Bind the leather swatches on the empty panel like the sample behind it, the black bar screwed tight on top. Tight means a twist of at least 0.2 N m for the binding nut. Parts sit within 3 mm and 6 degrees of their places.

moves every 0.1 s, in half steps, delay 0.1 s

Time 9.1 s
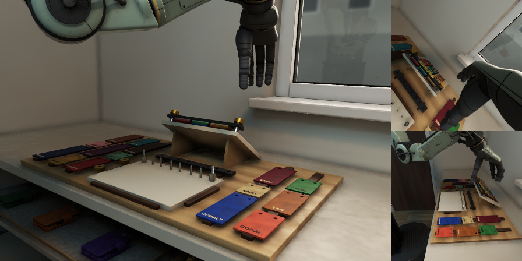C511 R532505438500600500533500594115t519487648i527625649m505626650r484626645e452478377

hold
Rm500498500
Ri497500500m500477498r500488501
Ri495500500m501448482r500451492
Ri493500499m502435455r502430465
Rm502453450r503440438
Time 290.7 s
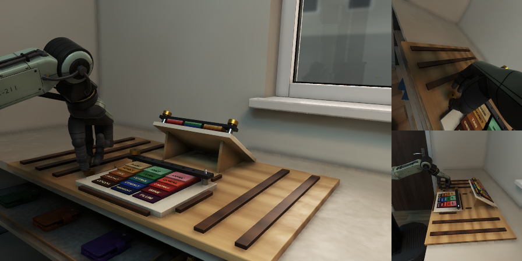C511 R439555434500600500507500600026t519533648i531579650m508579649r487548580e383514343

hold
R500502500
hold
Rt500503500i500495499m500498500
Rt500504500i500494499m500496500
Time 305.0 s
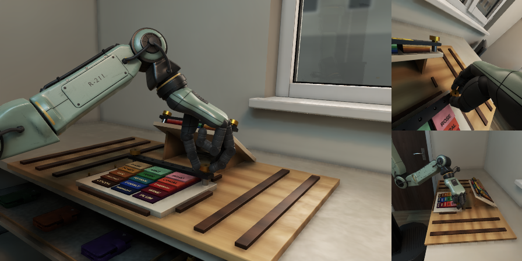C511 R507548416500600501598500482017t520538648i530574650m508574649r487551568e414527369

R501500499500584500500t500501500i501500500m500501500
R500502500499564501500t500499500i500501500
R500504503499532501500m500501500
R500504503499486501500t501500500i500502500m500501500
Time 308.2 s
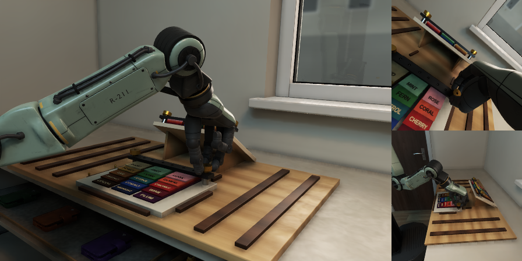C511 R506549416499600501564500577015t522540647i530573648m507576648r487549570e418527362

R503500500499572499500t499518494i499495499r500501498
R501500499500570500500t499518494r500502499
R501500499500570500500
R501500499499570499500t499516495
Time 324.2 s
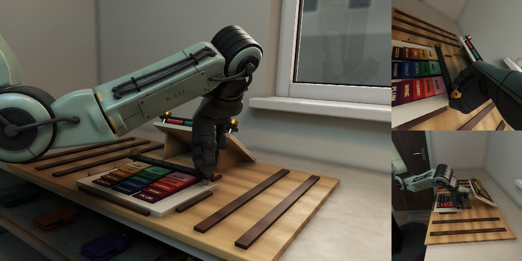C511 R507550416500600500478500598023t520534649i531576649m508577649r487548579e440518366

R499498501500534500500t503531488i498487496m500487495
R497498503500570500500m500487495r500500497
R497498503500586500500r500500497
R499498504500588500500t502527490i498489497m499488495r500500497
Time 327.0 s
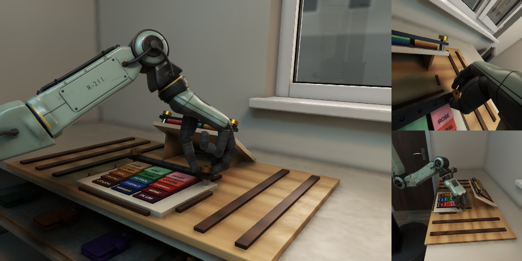C511 R507549416499600499599501513025t520535648i531578649m508579649r487550572e412528365

R500498500503430500500m500501501r500500504
R501498499501428499500r500500503
R501500499500428500500
R501500501501426501500
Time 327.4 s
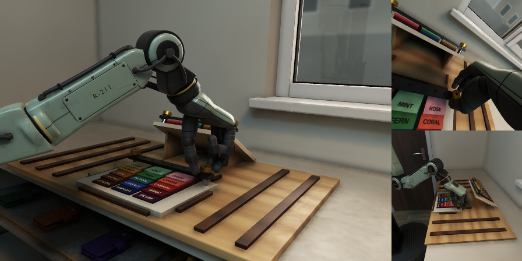C511 R507549416500600500578500562027t520533649i531579650m508580650r487549579e415528362

R501498501501422501500
R501498499501420501500
R501498499501416501500t500501500i500499500m500499500
R500498500501414501500t500505500i500495500m500495500
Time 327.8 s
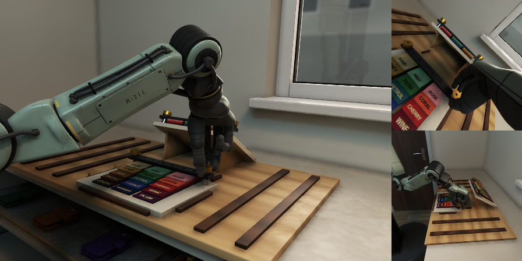C511 R507549416500600499531501595028t520533649i531579650m508580650r487548579e426524363

R500498500500414500500t500506499i499497499m500497499
R501498501500438500500t501517495i499493498m500493497r500500497
R501498501501470501500t502527490i498489496m499489495r500500496
R499500501t502525491
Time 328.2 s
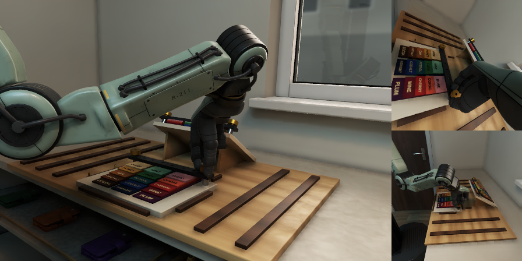C511 R507549416501600500473500596019t520537648i530575649m508576649r487548579e441518366

R497498503500498500500t502524492i498489497m499489496r500500497
Rr500500497
Rt501522492i499491497m500491496r500500497
Rt501520493i499493497m500493497r500501497
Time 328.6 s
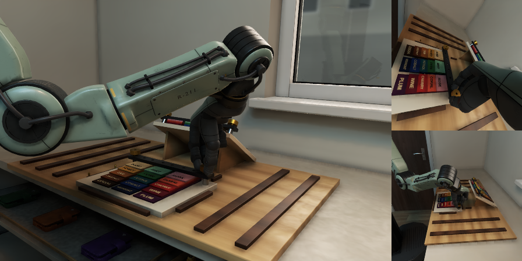C511 R507549416500600500469500595016t520538648i530573649m507574649r487548574e442517366

R500500503500526500500t500516495i500495498m500495498r500501497
R500500503499562501500t500514496i499496499m500496498r500501497
R499498501500584500500r500501497
R499500501501588499500t500513496
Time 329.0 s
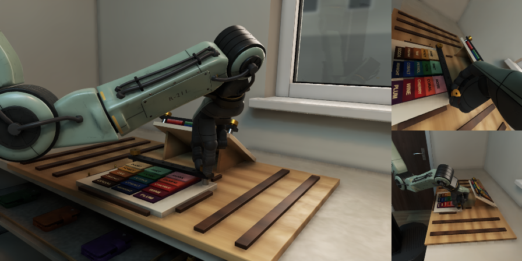C511 R507549416499600499490501599016t520538648i531573649m507575649r487550570e437520365

R500500503501586499500t501513496r500501498
R500498503500582500500r499502499
R500498503500578500500t501514496m500494498
R501500501500576497500t501515496i499493498m500493498
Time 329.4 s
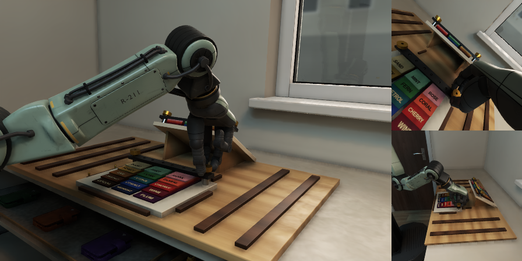C511 R507549416499600500551501586017t519539648i530574649m508575649r487551568e421526362

R500498500500574497500
R500498500500572497500
R500500500499570499500
R501500499500568500500t501512497i499494499m500494498
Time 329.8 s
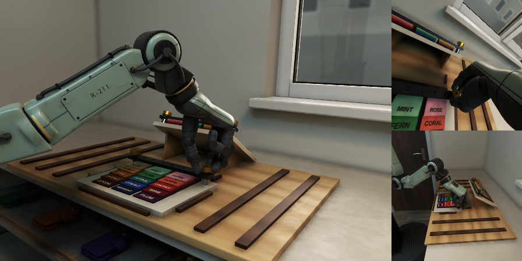C511 R507549416500600501590500545017t519539648i530574649m508575649r486552568e412528363

R501500499500570500500t501510497i499495498
R500500500499572499500t501509498i500496499m500496499
R500500500497576500500t501507498i500497499m500497499
R501500499499578501500t500505498i500498499m500497499
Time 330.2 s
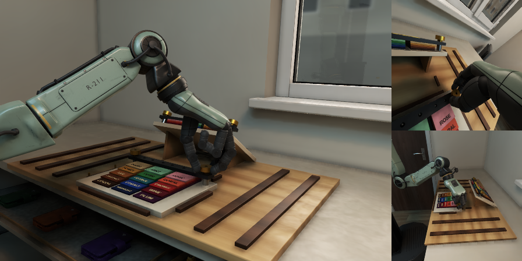C511 R507549416500600501600500492017t520538648i530574649m508575649r486552568e413527367

R501500499500582500500t500502500i499499500m500499500
R499500499500580500500t499500500i499500500m500500499
R499498499499552501500i499501500m500501500
R500498500499514501500t500500499m500501500
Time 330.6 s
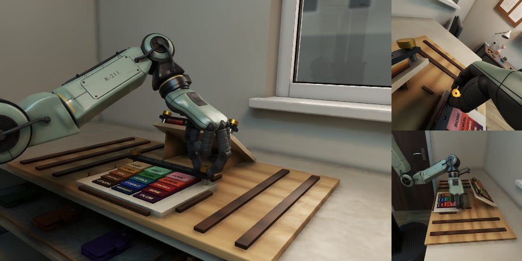C511 R507549416501600501577500436019t520537649i531575650m508576649r486552568e421523378

R500500500500468500500t500499500i500500499m500501500
R500500500500432500500t501498500i500502500m500503500
R499498499500420500500t501497500
R499500499500418500500i500502500m500501500
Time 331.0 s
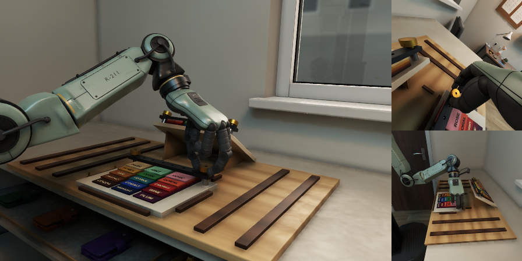C511 R507549416500600500587500450022t519536648i530577649m508578649r486552568e418525375

R500500500501420499500t500499500
R501500501501424499500r500500501
R500498500501428499500r500499503
R500498500503430500500t500499500m500501500r500498506
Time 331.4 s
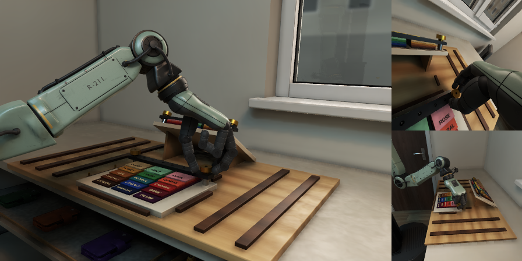C511 R507550416499600499600501508026t520533648i530578649m508579649r486552568e412528366

R500498500503430500500r500499506
R500500500501428499500i500501500r500499506
R500498500501428499500r501499505
R500498500501426501500r501498505
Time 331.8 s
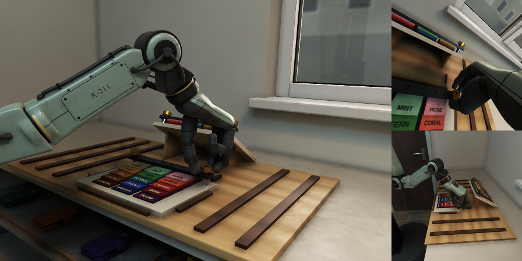C511 R507550416500600499582501558027t520533648i530579649m508580649r486550575e414528362

R503498500501424501500
R503500500501422501500
R500500500501416501500
R500498500501414501500t500502500m500498500
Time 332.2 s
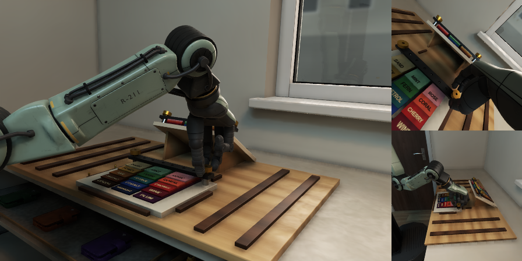C511 R507550416500600499537501593028t520533648i530579649m508580649r487548579e425525363

R501498501500414500500t500504500i500497500m500496500
R503498500500426500500i500502500
R500498500501456501500t500501499i500501500m500501500
R500498500501498501500t500511497i500497499m500497498r500500498
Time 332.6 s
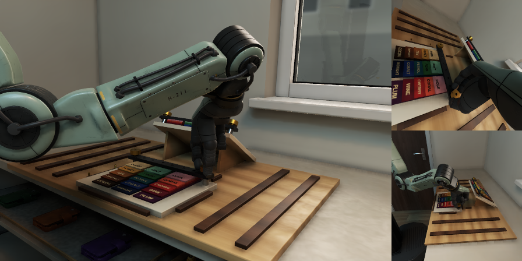C511 R507550416500600500476500597024t520534649i530578649m508576649r487548579e440518366

R499498501499544501500t502523493i499490498m500492497r500500496
R499498501499574501500t503533487i498485495m499486494
R497498503500586500500t503530488i499488496r500500496
R497498503501586499500t504530488i499488496m499486494r500500497
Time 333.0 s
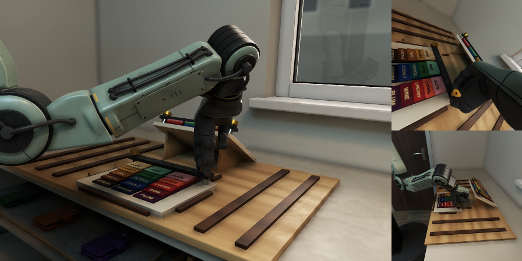C511 R507550416499600499500501600016t520539647i530575648m508575648r487548576e435521364

R500498503500584497500r500500497
R500498503500580497500t504528489r500501497
R500498503501576499500t503527490i498490497m500488495r500501497
R500498503501574499500t503524491i498491498m500489496r500501497
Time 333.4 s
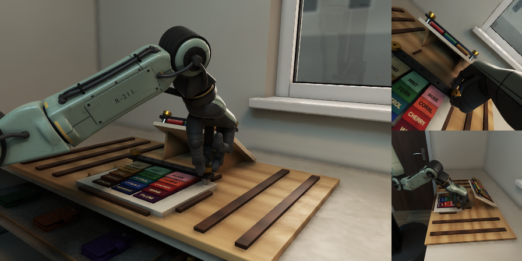C511 R507550416499600500559501581015t520540647i531574648m507574648r487549572e419527362

R500498503499574499500t503522492i498492498m500490496r500501497
R501498501499572499500t502520493i498492498m500491497
R501498501500570497500t502518494i498493498r499501498
R501498501499570499500t501516495i499494498m500492497r499502499
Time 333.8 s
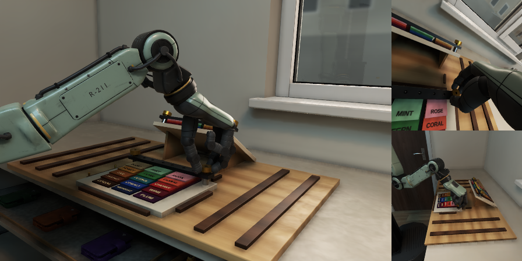C511 R507549416499600500593501538016t520540647i531575649m507574648r487550569e412528363

R501500501500572500500t501515495m500493497
R501500499500576500500i499494498
R501498499499578499500
R500498500497580500500t501507498i499497499m500497499
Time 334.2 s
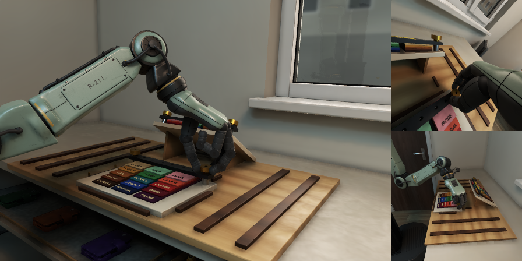C511 R507549416500600501599500483016t520539648i531575649m507574648r486552568e414527369

R500498500499582501500t500499500i500499500m500500501
R500498500499564501500i500501500m500501500
R500498500499532501500t500499500
R500500500500486500500i500501500m500501499
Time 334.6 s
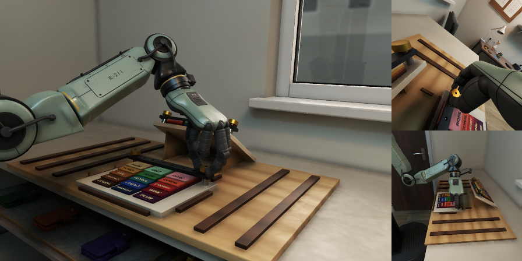C511 R507549416500600500574500433019t520537648i531576649m507576649r486552568e422523379

R500500500500444500500t500499500i500501500m500501500
R499500499500422500500m500501500
R499500499500418500500
R500500500501420499500
